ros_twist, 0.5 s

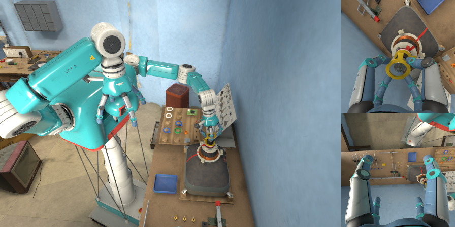R 365 -245 1418, 0 0 -100, 48 88 1, 126, tips 0 -73 123, 72 0 123, 0 72 123, -72 0 123. L 577 128 1056, 22 -6 -97, -91 -36 -19, 47, tips 0 30 123, 30 0 123, 0 -30 123, -30 0 123. Base. Camera 706 -630 1806, -33 70 -63, 91 42 -1

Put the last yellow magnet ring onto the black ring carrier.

right_twist: {linear: {x: 0.000, y: 0.000, z: 0.000}, angular: {x: 0.00, y: 0.00, z: 0.00}}
right_gripper: {position: 0.126}
right_thumb: {thumb_x: 0.000, thumb_y: 0.000, thumb_z: 0.000}
right_index: {index_x: 0.000, index_y: 0.000, index_z: 0.000}
right_middle: {middle_x: 0.000, middle_y: 0.000, middle_z: 0.000}
right_ring: {ring_x: 0.000, ring_y: 0.000, ring_z: 0.000}
left_twist: {linear: {x: -0.002, y: -0.001, z: -0.038}, angular: {x: 0.00, y: 0.00, z: 0.00}}
left_gripper: {position: 0.032}
left_thumb: {thumb_x: 0.000, thumb_y: 0.000, thumb_z: 0.000}
left_index: {index_x: 0.000, index_y: 0.000, index_z: 0.000}
left_middle: {middle_x: 0.000, middle_y: 0.000, middle_z: 0.000}
left_ring: {ring_x: 0.000, ring_y: 0.000, ring_z: 0.000}
cmd_vel: {linear: {x: 0.000, y: 0.000}, angular: {z: 0.000}}
